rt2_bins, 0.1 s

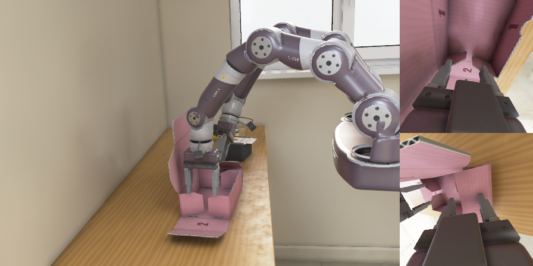R 522 -117 107, 17 51 -84, 4 -86 -51, 55. L 520 106 84, 2 1 -100, -100 -1 -2, 68. Base. Camera 186 1190 554, 28 -93 -25, -96 -28 -6

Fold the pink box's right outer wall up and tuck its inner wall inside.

0 127 120 135 128 128 128 93 128 128 126 128 128 128 71 128 128 128
